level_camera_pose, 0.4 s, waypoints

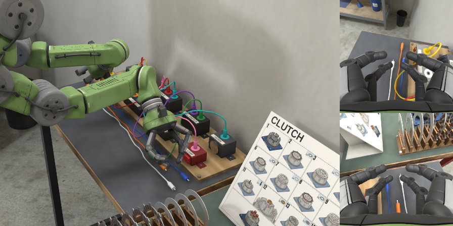R 16 809 1076, 37 65 -66, -91 10 -41, 36, tips 18 -26 131, 18 26 130, -18 16 147, -18 -16 147. L -283 804 1583, -44 64 63, 78 -8 62, 36, tips 18 26 131, 18 -26 130, -18 -16 146, -18 16 147. Base. Camera 904, 0 52 85, 100 -1 0
R504702519537565434409510459036t500500500i500500500m500500500r500500500 L429701646456564563578492562036t500500500i500500500m500500500r500500500 B500500500

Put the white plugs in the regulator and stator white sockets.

R503713519546548425415501448036t500501499i500500501 L427713647454548575585500553037
